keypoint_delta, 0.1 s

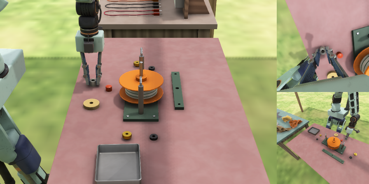R -174 777 1434, 1 100 -1, 100 -1 -3, 24. Base. Camera 805, 0 50 86, 100 1 0

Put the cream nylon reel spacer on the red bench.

R500500500478500501522500499 B500500500
